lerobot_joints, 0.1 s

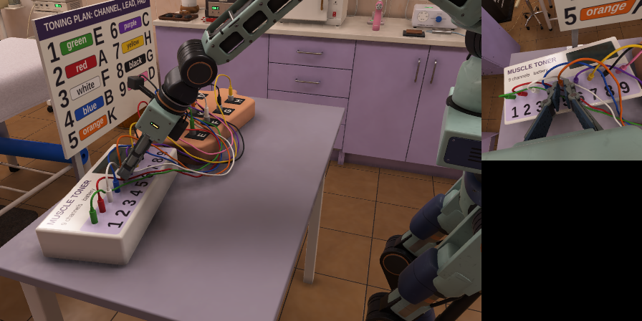R joints -42 56 -12 75 -6 16 26, 679 394 109, 55 18 -82, 30 -95 0, 11. Torso joints 387. Base. Camera 133 965 549, 38 -78 -49, -90 -44 -1
{"j1.pos": -42.0, "j2.pos": 56.0, "j3.pos": -12.0, "j4.pos": 75.2, "j5.pos": -5.8, "j6.pos": 16.0, "j7.pos": 25.7, "grip.pos": 8, "t1.pos": 386.9, "forward.pos": 0.0, "left.pos": 0.0, "turn_left.pos": 0.0}

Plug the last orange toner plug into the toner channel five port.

{"j1.pos": -41.9, "j2.pos": 57.7, "j3.pos": -11.9, "j4.pos": 74.7, "j5.pos": -5.6, "j6.pos": 15.3, "j7.pos": 25.9, "grip.pos": 0, "t1.pos": 386.6, "forward.pos": -0.1, "left.pos": 0.1, "turn_left.pos": 0.0}
